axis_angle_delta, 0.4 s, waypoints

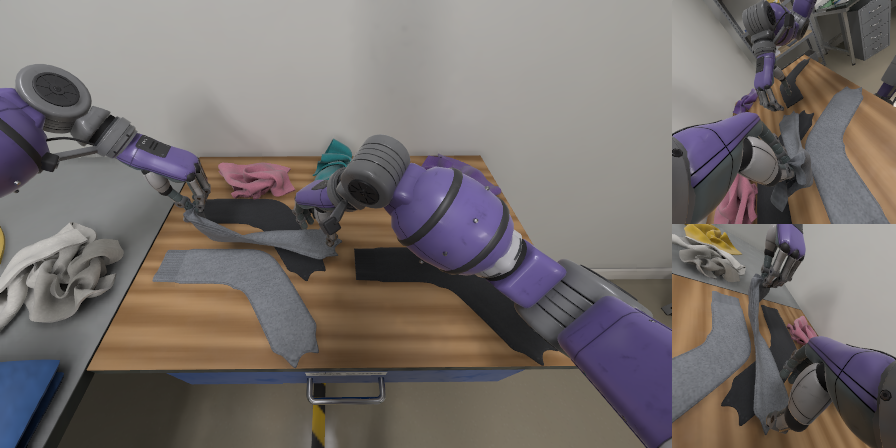R 490 36 896, 0 0 -100, 69 72 0, 50, tips 15 14 125, 21 79 125, 4 79 125, -12 79 122. L 514 269 942, -1 0 -100, -10 99 0, 0, tips 16 -42 124, 19 -58 126, 3 -50 126, -12 -47 122. Base. Head 0 50. Camera 165 0 1303, 64 0 -77, 0 -100 0

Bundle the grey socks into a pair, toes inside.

right position: 3.6 -0.6 -5.4; rotation: 0.31 0.07 -0.95 0.7; gripper: 5.0; thumb: 0.0 0.0 -0.1; index: 0.0 0.0 0.1; middle: 0.0 0.0 0.0; ring: 0.0 0.0 0.0
left position: 0.0 0.0 0.0; thumb: 0.4 -3.7 -2.1; index: 0.1 2.4 -1.1; middle: 0.3 1.1 -0.6; ring: 0.0 0.0 0.0
base: 0.0 0.0 0.0
head: -0.1 -0.2
